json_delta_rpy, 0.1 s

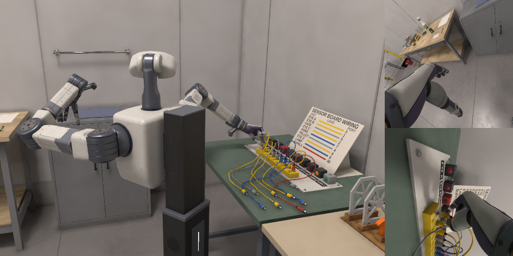R -46 -826 67, -79 26 -56, -31 -95 0, 2, tips 16 35 124, 16 59 125, 7 45 62, -10 43 56, -22 42 51. L 601 -8 279, 0 0 -100, -100 0 0, 96, tips 15 12 123, 21 -106 124, 4 -106 125, -13 -107 122, -28 -104 102. Base. Camera -799 889 710, 57 -77 -29, -80 -59 0

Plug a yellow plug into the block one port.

{"right": {"position": {"x": -0.3, "y": 0.1, "z": -1.2}, "grip": 0.00}}
